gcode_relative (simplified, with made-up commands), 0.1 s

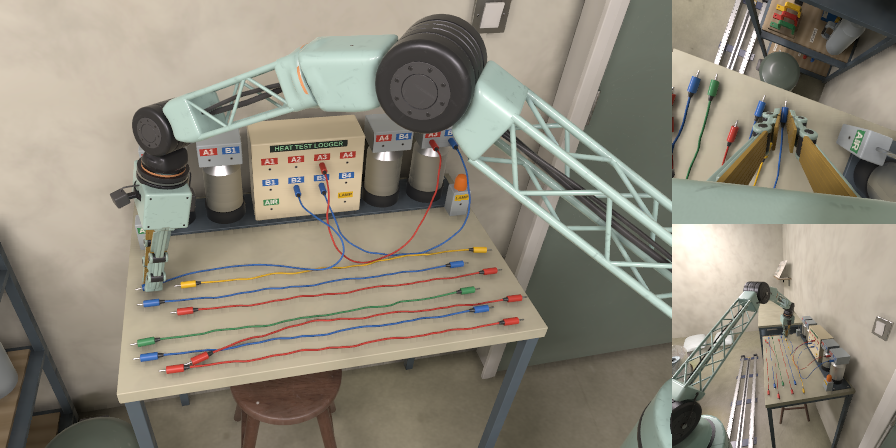R 920 -567 28, 23 5 -97, 20 -98 0, 13. Base. Camera 772 299 847, -20 -75 -63, -97 22 4

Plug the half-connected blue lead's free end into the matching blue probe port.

G91 G1 X0.0 Y0.1 Z3.7 A0.0 B0.0 C0.0 S0.0
